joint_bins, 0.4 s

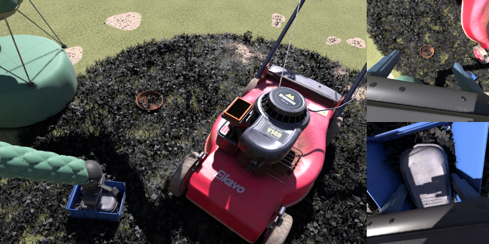R joints -5 75 -43 90 66 -44 30, 419 -699 40, 0 0 -100, -23 -97 0, 90. L joints 91 13 -83 74 89 -97 61, 882 -93 654, 0 0 -100, 0 -100 0, 110. Torso joints 244. Camera 600 -1197 1060, 16 64 -75, 99 -15 7

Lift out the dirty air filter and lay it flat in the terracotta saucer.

125 138 130 139 131 128 133 209 128 128 128 128 128 128 128 255 128
